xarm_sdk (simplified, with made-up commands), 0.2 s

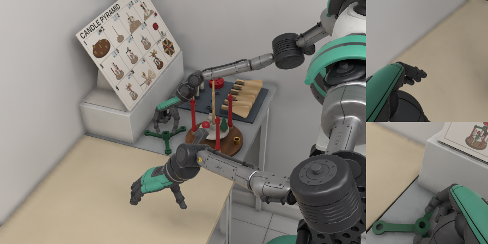R 601 -106 40, -6 38 -92, 99 13 -1, 27, tips 15 17 124, 15 76 125, 7 44 74, -10 40 66, -22 39 60. L 406 358 227, -1 0 -100, -100 0 1, 96, tips 15 12 123, 21 -106 124, 4 -106 125, -13 -107 122, -28 -104 102. Base. Camera 45 1028 1075, 31 -72 -62, -93 -35 -6
right.set_servo_cartesian([600.8, -106.4, 39.6, -179.6, -22.7, 97.2])
right.set_gripper_position(242)
right.move_thumb(15.0, 17.5, 124.1)
right.move_index(15.2, 75.8, 125.5)
right.move_middle(6.5, 43.9, 74.1)
right.move_ring(-10.2, 39.8, 66.3)
right.move_little(-21.5, 38.6, 59.9)
left.set_servo_cartesian([405.8, 358.4, 226.7, 179.6, -0.3, -90.0])
left.set_gripper_position(850)
left.move_thumb(15.0, 12.0, 123.1)
left.move_index(21.1, -105.6, 124.2)
left.move_middle(4.0, -106.2, 125.3)
left.move_ring(-12.5, -106.9, 121.5)
left.move_little(-28.1, -104.4, 102.2)
base.move(0.0, 0.0, 0.0)

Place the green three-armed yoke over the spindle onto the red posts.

right.set_servo_cartesian([601.9, -105.9, 30.7, -179.7, -22.7, 97.2])
right.set_gripper_position(236)
right.move_thumb(15.1, 19.0, 124.1)
right.move_index(15.2, 74.2, 125.5)
right.move_middle(6.6, 43.9, 74.2)
right.move_ring(-10.3, 39.8, 66.2)
right.move_little(-21.3, 38.6, 60.0)
left.set_servo_cartesian([405.7, 358.4, 226.7, 179.6, -0.3, -90.0])
